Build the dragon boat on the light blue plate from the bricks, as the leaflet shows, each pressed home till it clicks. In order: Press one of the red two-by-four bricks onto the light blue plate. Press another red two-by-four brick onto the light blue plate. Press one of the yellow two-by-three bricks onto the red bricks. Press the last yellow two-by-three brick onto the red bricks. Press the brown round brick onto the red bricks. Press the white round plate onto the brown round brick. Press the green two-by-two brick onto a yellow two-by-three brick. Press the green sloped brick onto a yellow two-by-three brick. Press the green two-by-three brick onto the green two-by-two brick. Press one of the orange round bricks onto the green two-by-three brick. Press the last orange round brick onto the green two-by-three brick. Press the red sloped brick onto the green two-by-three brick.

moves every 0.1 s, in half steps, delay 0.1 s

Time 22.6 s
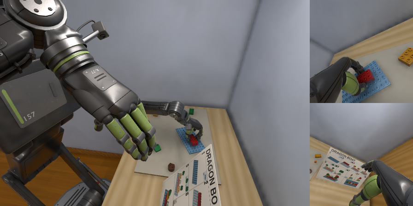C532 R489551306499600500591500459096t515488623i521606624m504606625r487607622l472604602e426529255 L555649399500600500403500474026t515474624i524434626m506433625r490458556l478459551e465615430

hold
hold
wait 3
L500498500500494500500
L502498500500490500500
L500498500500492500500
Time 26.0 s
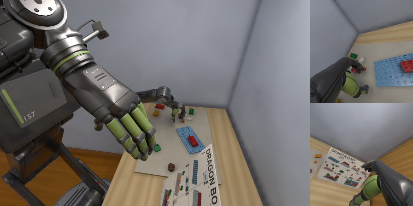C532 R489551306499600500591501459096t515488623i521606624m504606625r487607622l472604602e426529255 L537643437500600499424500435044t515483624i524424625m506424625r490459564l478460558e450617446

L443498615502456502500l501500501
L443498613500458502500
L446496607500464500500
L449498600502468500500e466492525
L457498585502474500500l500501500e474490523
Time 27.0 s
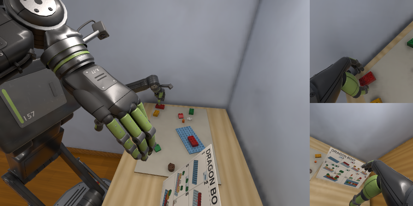C532 R489551306499600500591501459096t515488623i521606624m504606625r487607622l472604602e426529255 L515643484500600500467500406044t515483624i524424625m506424625r490459566l478461559e432615458

L495504507
L498502502
hold
hold
hold
L498516498500498500500
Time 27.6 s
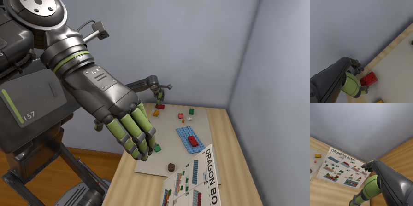C532 R489551306499600500591501459096t515488623i521606624m504606625r487607622l472604602e426529255 L514645486500600500468500405044t515483624i524424625m506424625r490459566l478461559e431615458

L499536496500496500500
L498536498
L496526497
L496514499
hold
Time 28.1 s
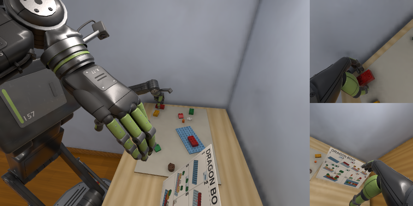C532 R489551306499600500591501459096t515488623i521606624m504606625r487607622l472604602e426529255 L514652485500600500469500405044t515483624i524424625m506424625r490459566l478461559e430617456

L498496500
hold
Lt500495500i500504500m500504500
hold
Li500504500m500504500
Lt500496500i500504500m500504500
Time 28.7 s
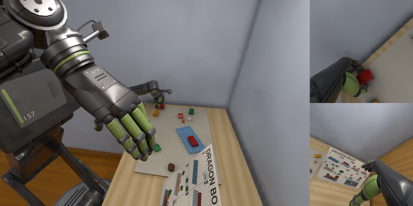C532 R489551306499600500591501459096t515488623i521606624m504606625r487607622l472604602e426529255 L514653485500600500469500405036t515479624i524427625m506427625r490459566l478461559e430617455

Lm500504500
Lt500496500i500503500m500504500
Lt500496500i500503500m500504500
Lt500501500i500503500m500499500
Lt500495499i500501500m500502499
Lt501482495i499506498m499508497r500500498l500499498
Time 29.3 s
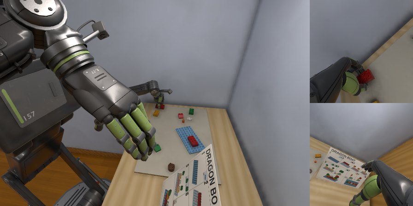C532 R489551306499600500591501459096t515488623i521606624m504606625r487607622l472604602e426529255 L514653485500600500469500405030t515476625i524432625m506431625r490459566l478461559e430617455

Lt503471491i498511497m499513496r500500497l501500497
Lt503470489i498514496m499514495r500500497l501499497
L498492498i499515496m500515494r500500497l501499498
L498472498r500500497l501499498
L503452490500502500500l500500498e510490514
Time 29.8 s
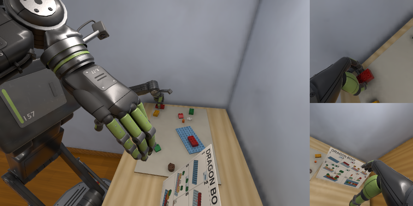C532 R489551306499600500591501459096t515488623i521606624m504606625r487607622l472604602e426529255 L514653485500600500469500405026t515473624i523432625m506432625r490460562l479460556e430617455

L520448458500512500500r500500497l500500498e521490509
L537456425500524500500e531496498
L549476402500536500500r500499497l500499498e536500491
L554494391500544500500e534502489
L557500387500550500500e534500487
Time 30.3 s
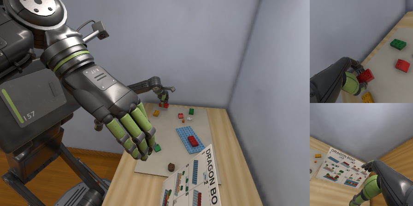C532 R489552306499600500591500459096t515488623i521606624m504606625r487607622l472604602e426529255 L521643471500600500454500411026t515473624i524432625m507432625r490459558l479459553e436616456

L557500385500554500500r500499499l500499499e539498485
L557500385498556498500e541498484
L557502387498554498500e543496480
L552502394498550498500r500499499
L549500400498544498500
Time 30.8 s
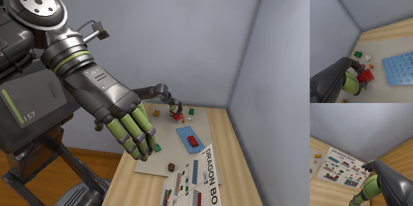C532 R489551306499600500591501459096t515488623i521606624m504606625r487607622l472604602e426529255 L537644441500600501418500443026t515473624i524432625m507432625r490458557l478458551e447615452

L543502411498536500500
L535502424498528500500
L526506443498520498500
L520508458498512498500
L512510475500508500500
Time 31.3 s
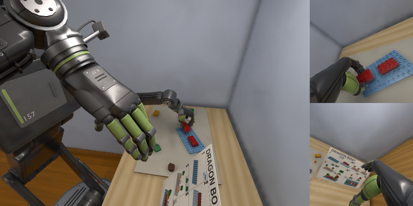C532 R489552306499600500591501459096t515488623i521606624m504606625r487607622l472604602e426528255 L549645419500600500404500471026t515473624i524432625m507432625r490457556l478458551e457614444

L504510488
L499508496
hold
L496500499
L498498500
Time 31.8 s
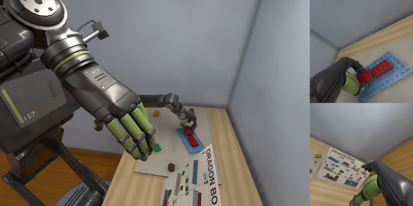C532 R489551306499600500591500459096t515488623i521606624m504606625r487607622l472604602e426528255 L550648415499600500403500475026t515473624i524432625m507432625r490457556l478458551e459614442

hold
hold
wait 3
L499498496500500498500
L499500492
L499502494
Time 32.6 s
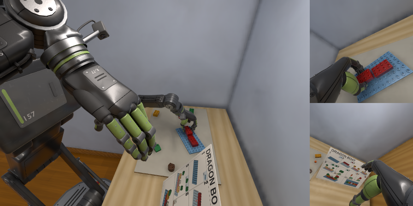C532 R489551306499600500591501459096t515488623i521606624m504606625r487607622l472604602e426528255 L551648415500600500403500474026t515473624i524432625m507432625r490457556l478458551e459615441

L498504498
L496506497
L496506497
L498504500
L498506500
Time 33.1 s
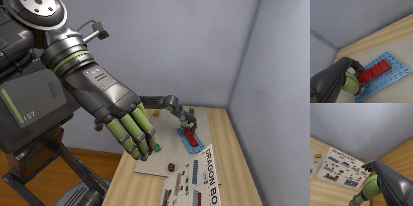C532 R489551306499600500591501459096t515488623i521606624m504606625r487607622l472604602e426528255 L551650414500600500403500474026t515473624i524432625m507432625r490457556l478458551e458615441

L496514499
L494522501
L492528501
L492534503
L492536503499500504500
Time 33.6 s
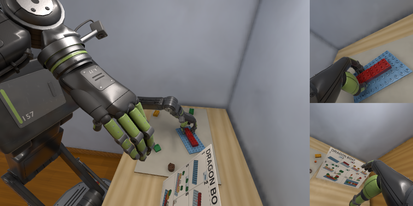C532 R488551306500600500591500459096t515488623i521606624m504606625r487607622l472604602e426528255 L551651414502600500403502475025t515473624i524432625m507433624r490457556l478458551e458616441

hold
hold
L494514501t502477493i498510497m499511497
L496500499t501492498i499504499m500504499
L498496500t500501500i500499500m500499500
